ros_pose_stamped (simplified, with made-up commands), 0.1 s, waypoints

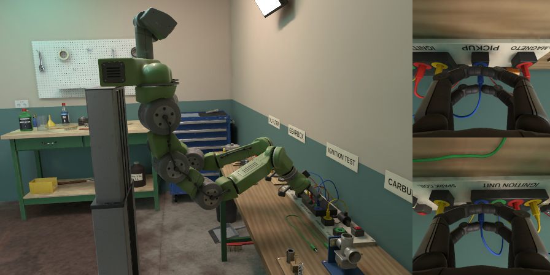R 665 -49 65, 65 -1 -76, 0 100 -2, 0, tips 18 -3 130, 18 5 131, -18 9 131, -18 -10 131. L 664 147 65, 66 2 -75, 0 100 3, 0, tips 18 4 131, 18 -5 131, -18 -10 130, -18 8 130. Base. Camera 147 -1241 585, 8 98 -20, 100 -8 -3
right_pose: {position: {x: 0.6648, y: -0.0491, z: 0.0646}, orientation: {x: -0.004, y: 0.938, z: -0.009, w: 0.347}}
right_gripper: {position: 0.0000}
right_thumb: {thumb_x: 0.0184, thumb_y: -0.0033, thumb_z: 0.1303}
right_index: {index_x: 0.0184, index_y: 0.0055, index_z: 0.1309}
right_middle: {middle_x: -0.0184, middle_y: 0.0090, middle_z: 0.1309}
right_ring: {ring_x: -0.0184, ring_y: -0.0096, ring_z: 0.1313}
left_pose: {position: {x: 0.6638, y: 0.1468, z: 0.0647}, orientation: {x: 0.007, y: 0.936, z: 0.012, w: 0.352}}
left_gripper: {position: 0.0000}
left_thumb: {thumb_x: 0.0184, thumb_y: 0.0038, thumb_z: 0.1305}
left_index: {index_x: 0.0184, index_y: -0.0050, index_z: 0.1312}
left_middle: {middle_x: -0.0184, middle_y: -0.0102, middle_z: 0.1304}
left_ring: {ring_x: -0.0184, ring_y: 0.0080, ring_z: 0.1305}
base: {forward: 0.0000, left: 0.0000, turn_left: 0.000}

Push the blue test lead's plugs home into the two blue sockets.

right_pose: {position: {x: 0.6645, y: -0.0499, z: 0.0621}, orientation: {x: -0.004, y: 0.939, z: -0.008, w: 0.343}}
right_thumb: {thumb_x: 0.0184, thumb_y: 0.0206, thumb_z: 0.1072}
right_index: {index_x: 0.0184, index_y: -0.0304, index_z: 0.0931}
right_middle: {middle_x: -0.0184, middle_y: -0.0267, middle_z: 0.0944}
right_ring: {ring_x: -0.0184, ring_y: 0.0266, ring_z: 0.0947}
left_pose: {position: {x: 0.6639, y: 0.1466, z: 0.0640}, orientation: {x: 0.007, y: 0.936, z: 0.012, w: 0.352}}
left_thumb: {thumb_x: 0.0184, thumb_y: -0.0210, thumb_z: 0.1066}
left_index: {index_x: 0.0184, index_y: 0.0311, index_z: 0.0922}
left_middle: {middle_x: -0.0184, middle_y: 0.0250, middle_z: 0.0954}
left_ring: {ring_x: -0.0184, ring_y: -0.0269, ring_z: 0.0944}
base: {forward: -0.0004, left: -0.0003, turn_left: 0.000}
